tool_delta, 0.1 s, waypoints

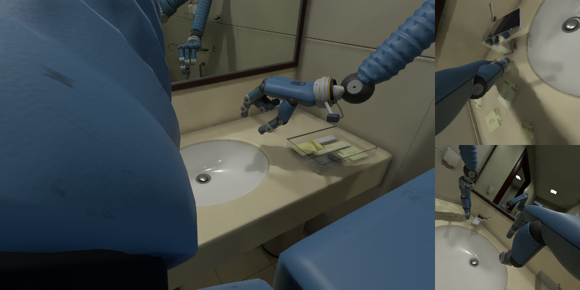R 115 372 732, -49 82 30, -70 -57 43, 33, tips 26 34 198, 27 116 199, 11 70 119, -19 65 107. L -365 511 568, -17 87 -46, 42 -36 -83, 46, tips 92 -165 118, 46 -229 154, 7 -245 162, -30 -231 155. Camera 557, -2 54 84, 100 4 0

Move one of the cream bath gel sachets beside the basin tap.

R500500500500500500500t500500500i500500500m500500500r500501500 L526519501498498506499t500500501i502501502m502502502r500502500
